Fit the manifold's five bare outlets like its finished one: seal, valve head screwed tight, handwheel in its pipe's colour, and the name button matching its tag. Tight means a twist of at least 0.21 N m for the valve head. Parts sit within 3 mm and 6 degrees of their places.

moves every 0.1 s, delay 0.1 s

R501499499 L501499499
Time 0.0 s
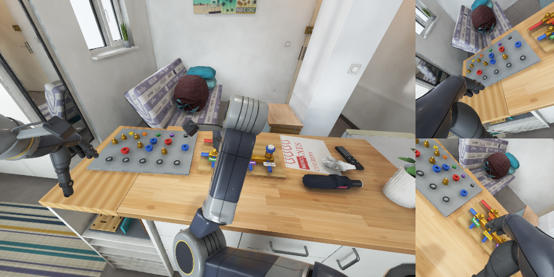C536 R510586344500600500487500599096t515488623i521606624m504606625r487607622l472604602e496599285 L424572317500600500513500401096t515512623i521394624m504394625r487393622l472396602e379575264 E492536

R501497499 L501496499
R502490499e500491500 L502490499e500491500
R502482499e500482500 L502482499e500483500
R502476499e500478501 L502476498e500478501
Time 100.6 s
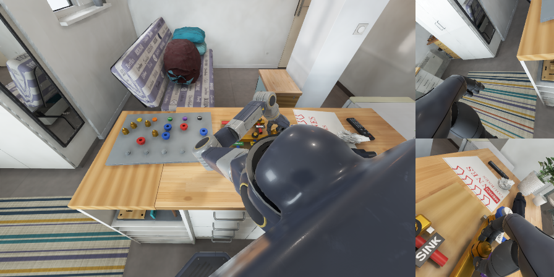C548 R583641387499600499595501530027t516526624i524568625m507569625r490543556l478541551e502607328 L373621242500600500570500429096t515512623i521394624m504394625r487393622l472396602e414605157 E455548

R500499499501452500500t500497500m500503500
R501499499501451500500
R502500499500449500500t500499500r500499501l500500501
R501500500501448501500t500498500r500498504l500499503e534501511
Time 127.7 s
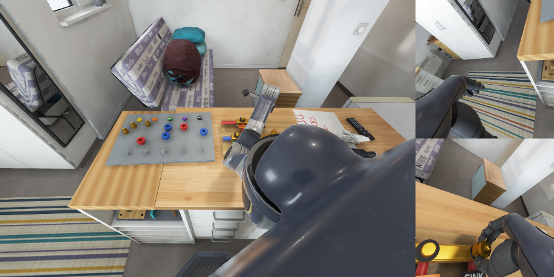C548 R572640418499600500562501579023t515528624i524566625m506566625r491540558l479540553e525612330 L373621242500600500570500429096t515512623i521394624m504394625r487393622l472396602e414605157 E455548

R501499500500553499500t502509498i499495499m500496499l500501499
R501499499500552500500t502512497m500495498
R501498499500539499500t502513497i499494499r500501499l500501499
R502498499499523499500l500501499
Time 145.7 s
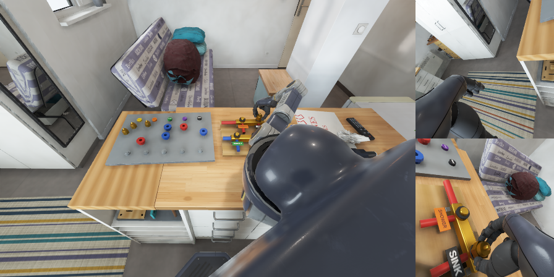C548 R572641418500600500441500581023t514528624i524567625m506566624r490540564l479539558e547602335 L373621242500600500570500429096t515512623i521394624m504394625r487393622l472396602e414605157 E455548

R499499499500549500500t503515496r500500497l501500497
R499498499500554500500t503516496i499492498m500493498l500500498
R499498499500554500500r500500497l500500498
R500499499501553499500
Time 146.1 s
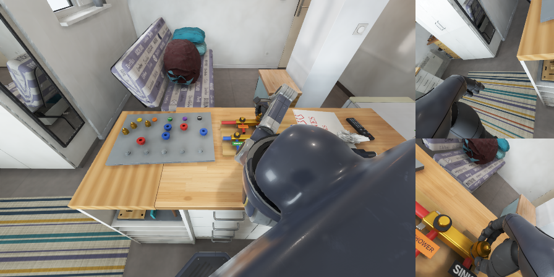C548 R572641418499600499510501600023t514528624i524566625m506566624r490540561l479539555e533613329 L373621242500600500570500429096t515512623i521394624m504394625r487393622l472396602e414605158 E455548

R500498499501548499500t503514496i499493498m500494498r500501497l500501498
R500498500501533499500t503512497i499494499m500495499l500501498
R500498500500519499500t503511498r500501498
Rt503510498i499495499m500496499l500501499
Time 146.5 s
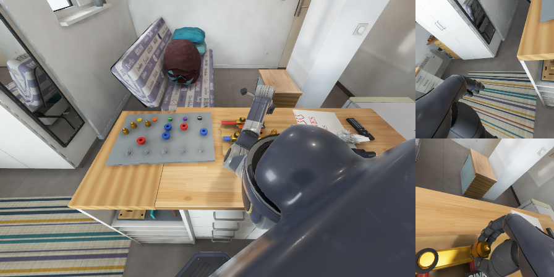C548 R572641417500600500564500577023t514528624i524566625m506566625r490541558l479541552e527614328 L373621242500600500570500429096t515512623i521394624m504394625r487393622l472396602e414605157 E455548

R500498500500502500500t503509498i499496499m500497499r500501499l500501499
Rt502504499i499498499m500499499r499502499
Rt502503499i500499499r499501501l500500501
Rt501502500i500499500m500499500r500500501
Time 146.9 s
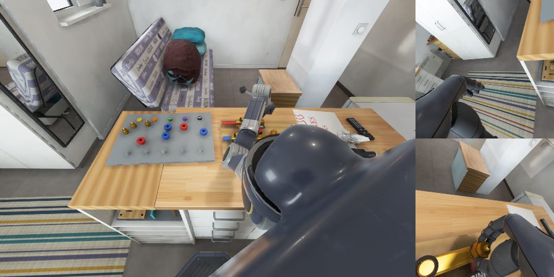C548 R572641418500600500567500574025t515527624i524567625m506567625r490542557l478542552e527613329 L373621242500600500570500429096t515512623i521394624m504394625r487393622l472396602e414605157 E455548

R500498500500499500500t500501500i500499500m500499500l500500501
R500498500500497500500t500499500i500501500m500501500r501499499l500500499
R500499499500493500500t500499500i500502500m500502500
R500499499500486500500t501498500i500504500m500504500
R500500498500473500500t501497500i500504500m500504500
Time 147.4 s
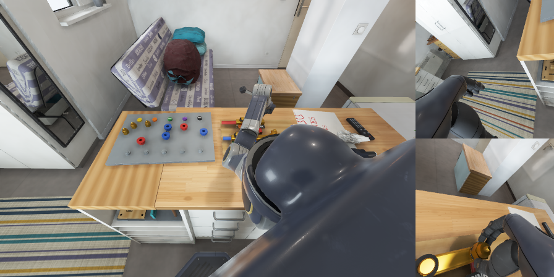C548 R572640418500600500560500580028t514525625i524568625m506568625r491541557l478541551e528614328 L373621242500600500570500429096t515512623i521394624m504394625r487393622l472396602e414605157 E455548

R501500498500462501500t500497500
R502500498500458501500r499500503l500500501
R501500498500458500500t500499500r499499504l501498505
R500500499500457500500r500499507l501499504
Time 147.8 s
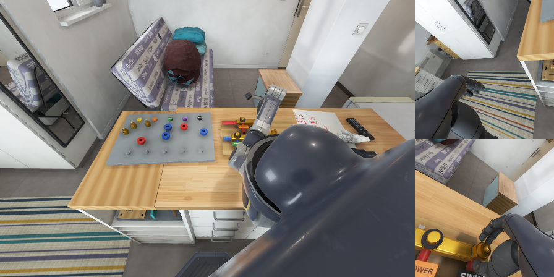C548 R572640418500600500509500600035t515522625i524572625m506572625r490541558l478541552e536612329 L373621242500600500570500429096t515512623i521394624m504394625r487393622l472396602e414605157 E455548

R500499499500457501500t500508500i500495500m500494500r500499507l501498507
R501499498500458501500t500512500i500489500m500488500
R501499498500461501500t500506500i500489500
R501499498501472501500t500500499i500495500m500499500
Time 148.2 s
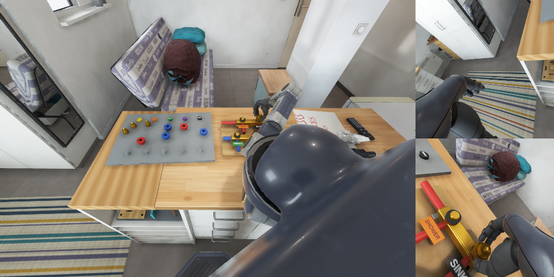C548 R572640418500600500447500585024t515527625i524565626m506566626r490540566l479539559e549601336 L373621242500600500570500429096t515512623i521394624m504394625r487393622l472396602e414605157 E455548

R501500498501484500500t500512496m500496497
Rt502526492i498492497m500490495r500501498l500501498
Rt503534487i497486494m499485493r500500497l501500497
Rt502531489i498486495l501500497
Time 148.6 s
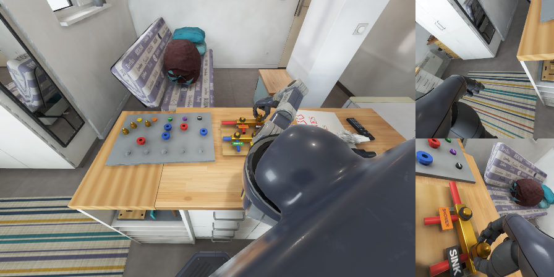C548 R572640417500600501430500572022t516528624i524565626m506565625r490540565l479539558e552597337 L373621242500600500570500429096t515512623i521394624m504394625r487393622l472396602e414605157 E455548

R499499499500505500500t502529489i498486495r500500497l501501497
R499499499500520500500m500486494r500500497l501500498
R500499499500534500500t502525491i498489496m500488495l500500498
R500499499500541500500t502527490i498488496m500487495r500500497l500500498
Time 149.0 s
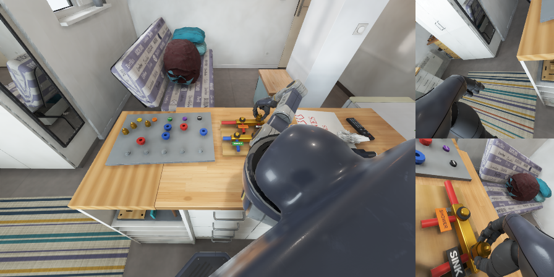C548 R572641417500600500446500584021t515529624i524564625m506565625r490540561l479540555e546605334 L373621242500600500570500429096t515512623i521394624m504394625r487393622l472396602e414605157 E455548

R500499499500544500500t503530488i497486495m500485494l500500498e468525486
R500498499500543500500t504533486i497484495m500483493r500501497l500501498
R500498500500539500500t504534486l500501498
R500498500500534500500t505533486m499482492
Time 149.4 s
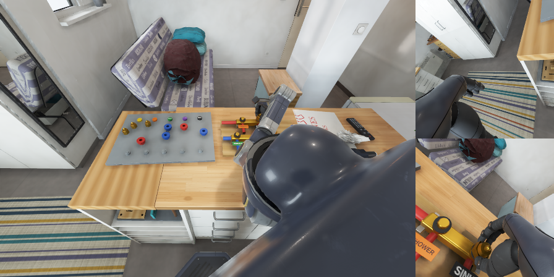C548 R572641417500600500508500600021t513529624i524564625m507566626r490540558l479540553e534613328 L373621242500600500570500429096t515512623i521394624m504394625r487393622l472396602e414605157 E455548

R501498499501530500500t507534486r500501499l500501499
R502498499500526500500
R502498499500523500500t511534486r499501499l500501499
R502498499500520499500
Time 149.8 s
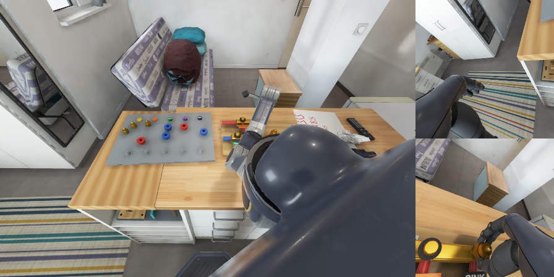C548 R571641418500600500549500587020t508529624i524563625m507566626r490541557l478541551e529614328 L373621242500600500570500429096t515512623i521394624m504394625r487393622l472396602e415605157 E455548

R502498498500518499500t514534486i497487495r499501499
R503498498500516500500t516534486m499480491r500502499
R503498498500514500500
R503498498499512500500t519534486i497487495
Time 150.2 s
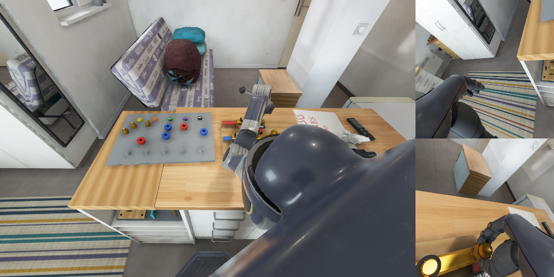C548 R571641418500600501568499573020t506529624i525562625m508567626r490543556l478542551e526613328 L373621242500600500570500429096t515512623i521394624m504394625r487393622l472396602e415605157 E455548

R503498498499509500500
R502498498500506500500t520535485m496480491
Rt521534485
Rt520534485m498484492
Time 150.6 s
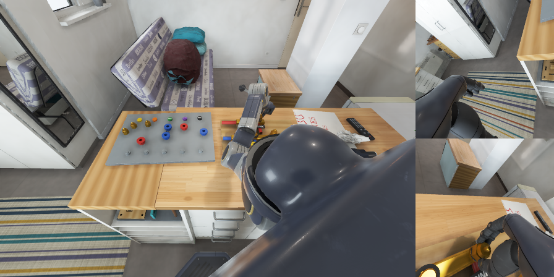C548 R572640418501600501576499565020t508529624i525563625m506564625r490543556l478542551e526612329 L373621242500600500570500429096t515512623i521394624m504394625r487393622l472396602e415605157 E455548

Ri496485494m500486493
Rt515531488i496486495m500488495
Rt508515496i498493498m499494498
Rt499500500i501500500m499500500
Rt499499500i501501500m500501500
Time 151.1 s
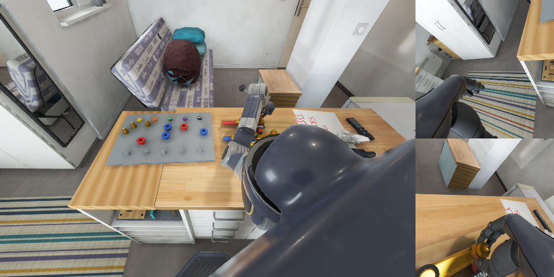C548 R572640418501600500576499565022t509527624i525564625m505564625r490543556l478542551e526612330 L373621242500600500570500429096t515512623i521394624m504394625r487393622l472396602e414605157 E455548

Rt500498500i500503500m500503500
Rt501497500i500504500m500504500
Rt504492499i499509500m500509500r500499502l500499501
Rt505493500i499506500m501506500r500498506l501498505
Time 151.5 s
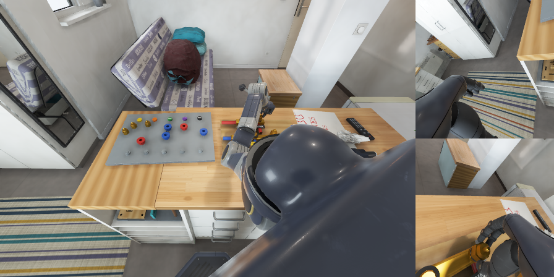C548 R572640418501600500576499565031t510523624i525569625m505569625r490543556l478542551e526612330 L373621242500600500570500429096t515512623i521394624m504394625r487393622l472396602e414605157 E455548

Rt504496500m501504500r500498504l500498504
Rt503500500i499501500r500497504l501499506
Rt502502500r500498504
Rl501500504
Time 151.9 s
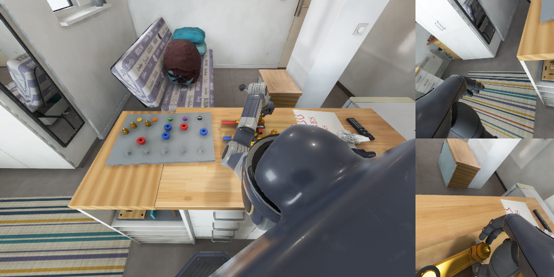C548 R572640418501600500576499565039t514519624i524573625m506573625r490539562l479539557e526612330 L373621242500600500570500429096t515512623i521394624m504394625r487393622l472396602e414605157 E455548

R500499498l500500502
R500494498500500501500r500500502
R500487499
R499476499500499500500r500501501
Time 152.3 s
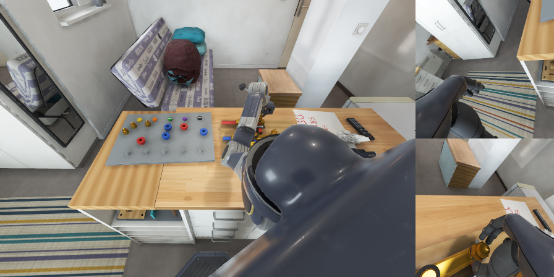C548 R572638418500600500576500565038t515520624i524573625m506573625r490539565l478539559e526611331 L373621242500600500570500429096t515512623i521394624m504394625r487393622l472396602e414605157 E455548

R496466499500497500500r500501501
R486462499500492500500
R474463499500486500500t500498500i500502500m500502500
R465471499500483500500
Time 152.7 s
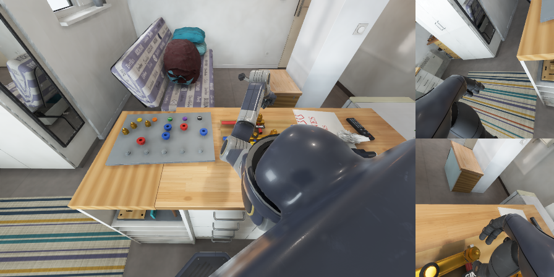C548 R565622418500600500568500574038t515520624i524574625m506573625r490540566l478539559e524608333 L373621242500600500570500429096t515512623i521394624m504394625r487393622l472396602e414605157 E455548

R460481499500482500500i500501500
R458491499499481500500
R457497499499481500500
R456501499500482501500
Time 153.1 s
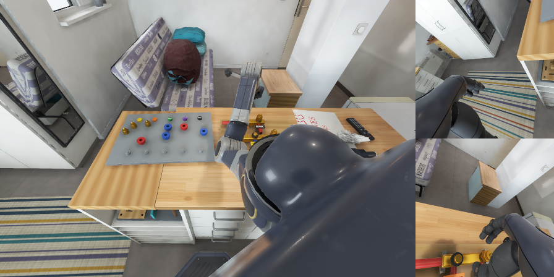C548 R547617418501600500544500590041t515519624i524575625m506575625r490540566l478539559e519609332 L373621242500600500570500429096t515512623i521394624m504394625r487393622l472396602e414605157 E455548

R456504499500482501500
R457505499500481500500
R457504500500481500500
R456505500500482501500
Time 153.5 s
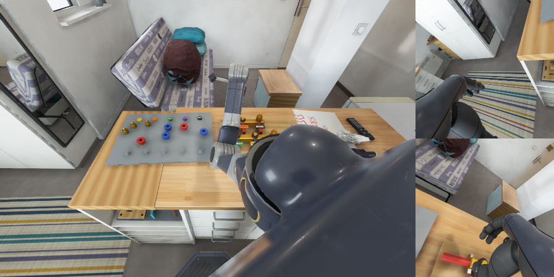C548 R527619418501600500517500599041t515519624i524575625m506575625r490540566l478539559e514611329 L373621242500600500570500429096t515512623i521394624m504394625r487393622l472396602e415605157 E455548

R456505499500482501500
R457504499500481500500
R457504499500481500500
R457504499500482501500
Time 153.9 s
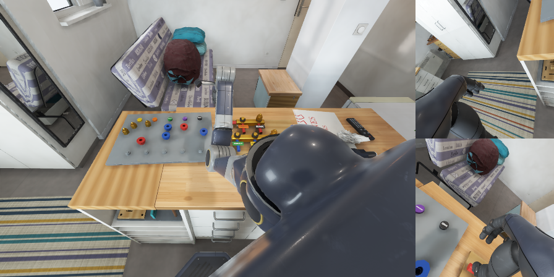C548 R507622418501600500488500599041t515519624i524575625m506575625r490540566l478539559e511611328 L373621242500600500570500429096t515512623i521394624m504394625r487393622l472396602e415605157 E455548

R457504499500482501500
R457505500500481501500
R456505500500481501500
R457504499501482500500
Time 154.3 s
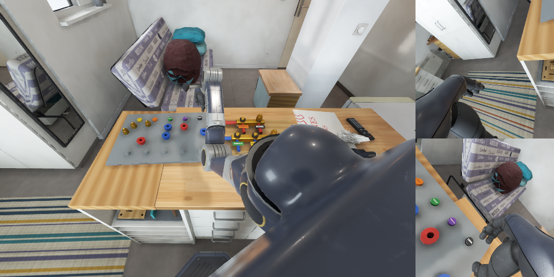C548 R487624418500600500460501592041t515519624i524575625m506575625r490540566l478539559e507609328 L373621242500600500570500429096t515512623i521394624m504394625r487393622l472396602e415605157 E455548

R457504499501482500500
R457505499500482501500
R456507499500483501500
R460507500501487501500
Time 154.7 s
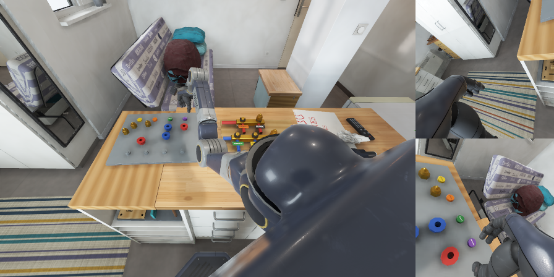C548 R467627418500600500437500577041t515519624i524575625m506575625r490540566l478539559e503604331 L373621242500600500570500429096t515512623i521394624m504394625r487393622l472396602e415605157 E455548

R466507499500491500500
R475508499500495500500
R483509499
R492507499
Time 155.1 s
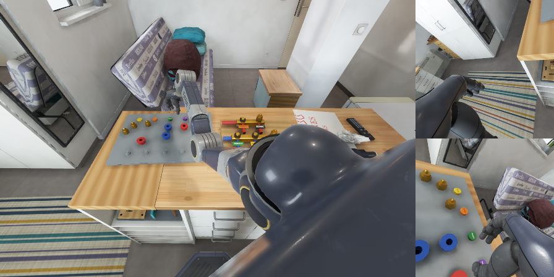C548 R455631418501600500430501571041t515519624i524575625m506575625r490540566l478539559e500600332 L373621242500600500570500429096t515512623i521394624m504394625r487393622l472396602e415605157 E455548

hold
R501500499
hold
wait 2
R502499500
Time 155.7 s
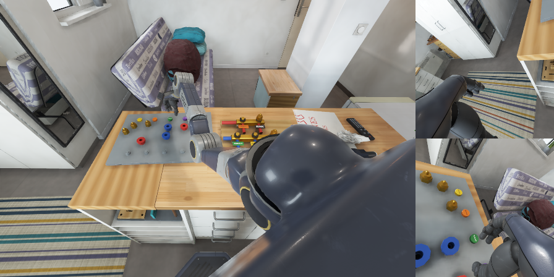C548 R454632418500600500430500572041t515519624i524575625m506575625r490540566l478539559e499601331 L373621242500600500570500429096t515512623i521394624m504394625r487393622l472396602e415605157 E455548

hold
R502499500
hold
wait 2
B504504500
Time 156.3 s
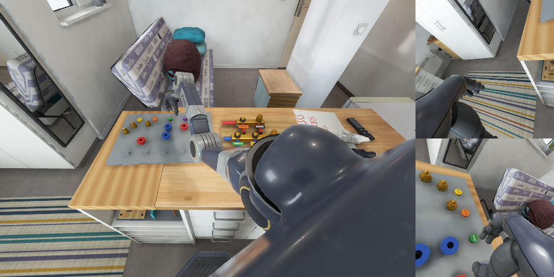C548 R454631419500600500430500572041t515519624i524575625m506575625r490540566l478539559e499600332 L373621242500600500570500429096t515512623i521394624m504394625r487393622l472396602e415605157 E455548

B512512500
B523523500
B532532500
B537537500
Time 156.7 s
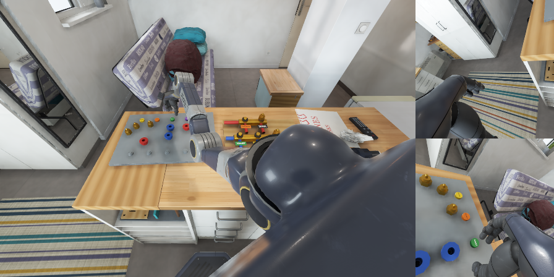C548 R453631419499600500430500572041t515519624i524575625m506575625r490540566l478539559e493600332 L372620242499600500570500429096t515512623i521394624m504394625r487393622l472396602e409605157 E455548

B539539500
B537537500
B532532500
B523524500
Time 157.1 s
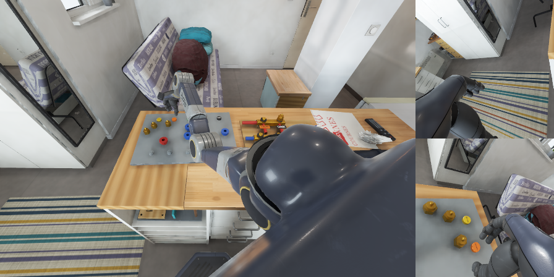C548 R455632419501600500430501572041t515519624i524575625m506575625r490540566l478539559e499601332 L374621242501600500570500429096t515512623i521394624m504394625r487393622l472396602e415605157 E455548

R506499500 B513513500
hold
hold
hold
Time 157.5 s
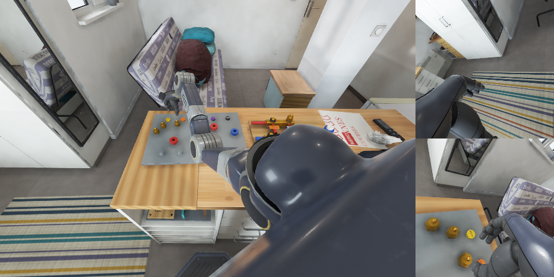C548 R456631419501600500430500572041t515519624i524575625m506575625r490540566l478539559e501601332 L374621242500600500570500429096t515512623i521394624m504394625r487393622l472396602e417605157 E455548

hold
hold
hold
hold
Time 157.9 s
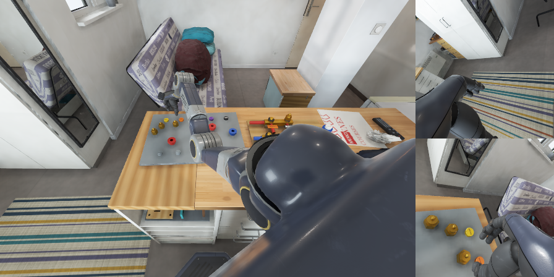C548 R454632419500600500430500572041t515519624i524575625m506575625r490540566l478539559e499600332 L373621242500600500570500429096t515512623i521394624m504394625r487393622l472396602e415605157 E455548

hold
hold
hold
R500502500
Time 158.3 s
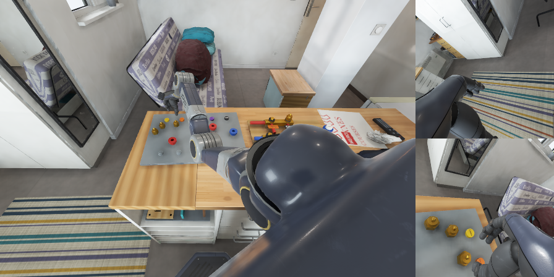C548 R454631419500600500430500572041t515519624i524575625m506575625r490540566l478539559e499600332 L373621242500600500570500429096t515512623i521394624m504394625r487393622l472396602e415605157 E455548

R500506500
R501509500
R501512499
R501513499
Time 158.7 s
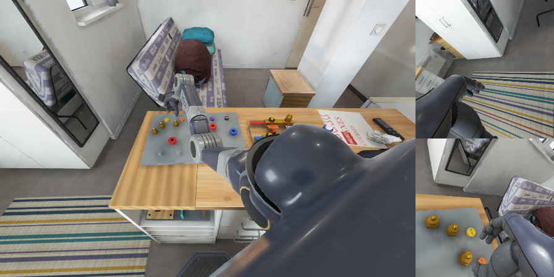C548 R455635419500600500430500572041t515519624i524575625m506575625r490540566l478539559e500601331 L373621242500600500570500429096t515512623i521394624m504394625r487393622l472396602e415605157 E455548

R501513500
R501511500
R501508500
R501505499
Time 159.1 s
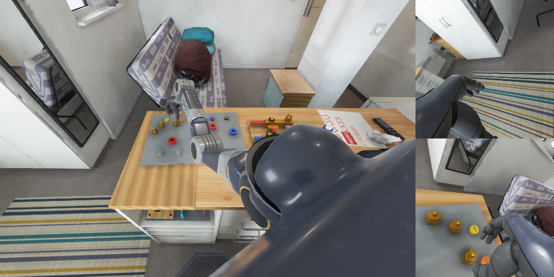C548 R454640419500600500430500572041t515519624i524575625m506575625r490540566l478539559e500602331 L373621242500600500570500429096t515512623i521394624m504394625r487393622l472396602e415605157 E455548

R501503499
hold
hold
hold
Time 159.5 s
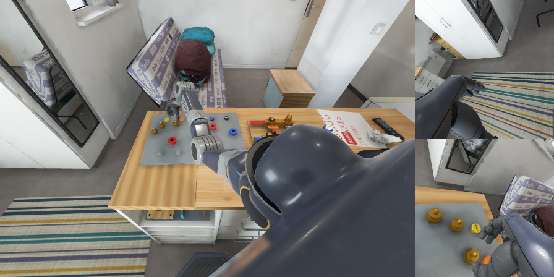C548 R454642419500600500430500572041t515519624i524575625m506575625r490540566l478539559e500603331 L373621242500600500570500429096t515512623i521394624m504394625r487393622l472396602e415605157 E455548

hold
hold
R500499499
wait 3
R502507500500501500500
R503515500500502500500
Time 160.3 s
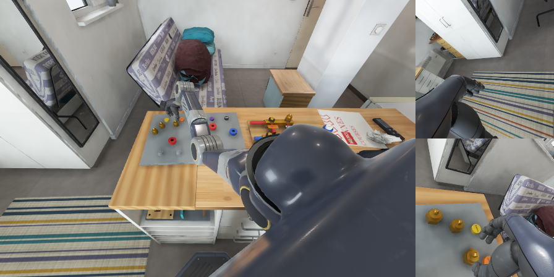C548 R454642419500600500430500572041t515519624i524575625m506575625r490540566l478539559e500603331 L373621242500600500570500429096t515512623i521394624m504394625r487393622l472396602e415605157 E455548

R504518500500502500500
R503517500
R502516499
R501514499t500505500i500496500m500496500
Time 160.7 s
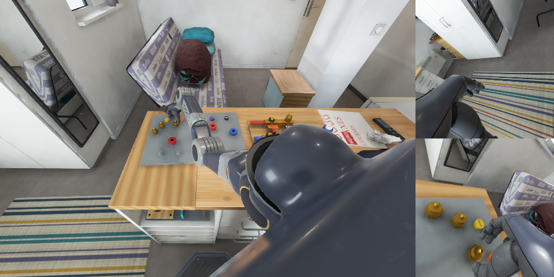C548 R455650420500600500432501573041t515519624i524575625m506575625r490540566l478539559e501604330 L373621242500600500570500429096t515512623i521394624m504394625r487393622l472396602e415605157 E455548

R501509499t500511500i500489500m500489500
R501505499t501505500i500498500m500498500
R501503499t500501500i500498500m500498500
Rt500501500i500499500m500499500
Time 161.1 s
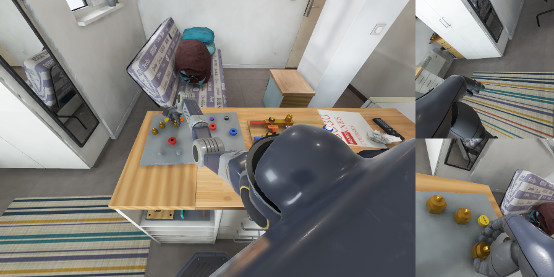C548 R455654420500600500432500573029t515525624i524569625m506569625r490540566l478539559e502604330 L373621242500600500570500429096t515512623i521394624m504394625r487393622l472396602e415605157 E455548

Rt500508498i499494499m500494498r500500499l501500499
Rt501514496i499491498m500492497r500500497l501500497
Rt500501500i500499500m501500500r500500501l500500501
Rt501505499i500497499m500497499r500501500l500500501
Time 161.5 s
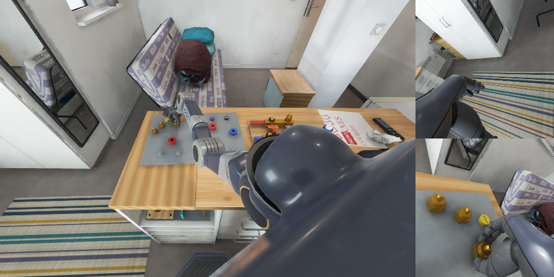C548 R455654420500600500432500573024t515528624i524566625m506566624r490540564l479540557e502604330 L373621242500600500570500429096t515512623i521394624m504394625r487393622l472396602e415605157 E455548

Rt501512497i499494498m500494498r500501498l500500499
Rt502517495i499492498m499492497r500500497
R501497499r500500497
R501492499m500493498r500500497l501501498
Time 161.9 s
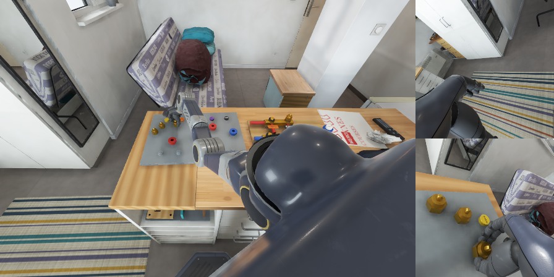C548 R455654420500600500432500573023t515528624i524566625m506566625r490541563l479540557e502604330 L373621242500600500570500429096t515512623i521394624m504394625r487393622l472396602e415605157 E455548

R503486498t501515496l501501498
R514480496r500500497l501501498
R527477493500501500500r500500497l500500498
R541479491
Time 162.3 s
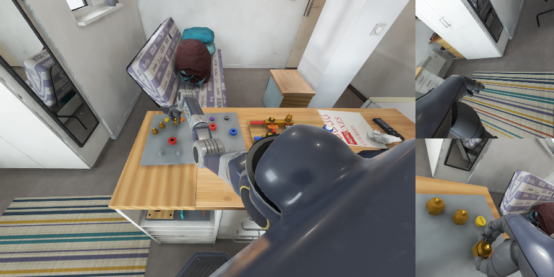C548 R459648419500600500432500573023t515529624i524566625m506566625r490541560l479541555e503608328 L373621242500600500570500429096t515512623i521394624m504394625r487393622l472396602e415605157 E455548

R550483489500501500500t502514496r500501497l500500498
R553486488499501500500
R554489488499501500500
R554491489499501500500r499501499l500501499
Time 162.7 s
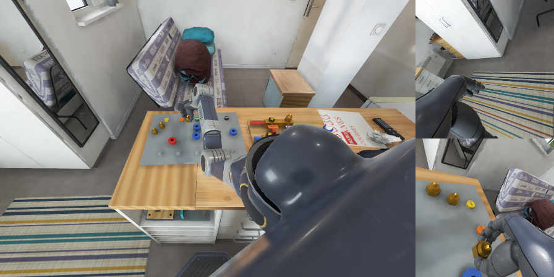C548 R480640414500600501433500575023t515529624i524566625m506566625r490541557l479541552e511615324 L373621242500600500570500429096t515512623i521394624m504394625r487393622l472396602e415605157 E455548

R554492488499502500500
R554492488
R555492488500501500500
R555492488500501500500
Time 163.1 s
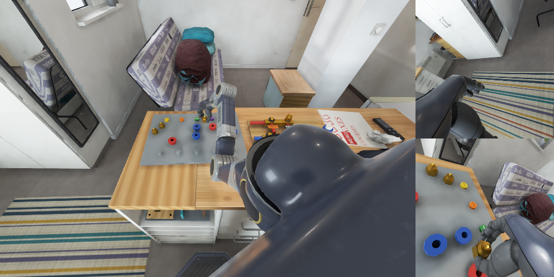C548 R503637409500600500435500576023t515529624i524566625m506566625r490542556l478542552e518618322 L373621242500600500570500429096t515512623i521394624m504394625r487393622l472396602e415605157 E455548

R554492488499502500500
R553492488
R553492488500501499500
R553491488500502499500
